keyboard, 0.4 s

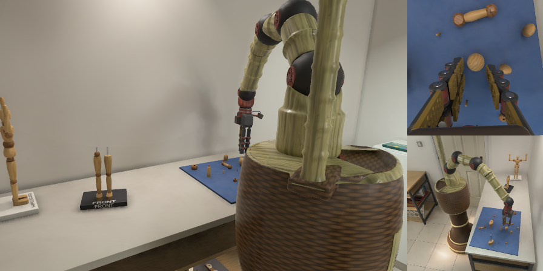R 206 419 1464, -1 100 -2, -27 1 96, 33. Base. Camera 1341, 1 24 97, 100 -3 0

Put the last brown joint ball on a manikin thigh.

> d73 f17 w56
